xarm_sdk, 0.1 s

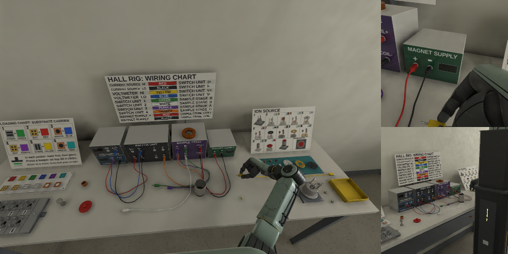R 360 526 73, -49 3 -87, 7 100 -1, 0, tips 20 43 149, 22 70 150, 8 53 78, -13 50 70. Base. Head 86 42. Camera 36 83 840, 5 74 -67, 100 -7 0
arm.set_servo_cartesian([360.0, 525.9, 72.7, -179.1, -29.6, 175.4])
arm.set_gripper_position(0)
arm.move_thumb(20.3, 43.1, 148.6)
arm.move_index(21.8, 69.9, 150.2)
arm.move_middle(8.5, 52.7, 77.6)
arm.move_ring(-13.2, 50.1, 69.6)
base.move(0.0, 0.0, 0.0)
head.move(85.9, 41.9)

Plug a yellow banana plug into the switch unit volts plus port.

arm.set_servo_cartesian([341.6, 526.4, 113.6, -179.1, -30.1, 170.1])
arm.move_thumb(21.8, 59.1, 143.1)
arm.move_index(24.3, 54.9, 144.6)
arm.move_middle(8.4, 53.1, 76.5)
arm.move_ring(-13.7, 51.0, 67.6)
